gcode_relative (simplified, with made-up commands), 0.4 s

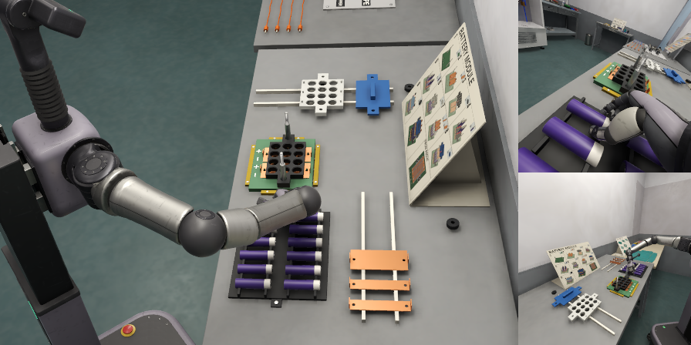R 415 -251 20, -38 32 -87, 64 77 0, 12, tips 13 23 105, 13 58 106, 5 36 62, -8 34 56. Base. Camera -195 -1310 1263, 36 65 -67, 82 -56 -9

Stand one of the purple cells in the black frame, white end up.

G91 G1 X0.0 Y0.0 Z0.0 A0.0 B0.0 C0.0 S0.0
M100 (thumb) 0.0 2.7 -0.5
M100 (index) -0.1 -4.4 -0.7
M100 (middle) 0.6 0.0 -1.4
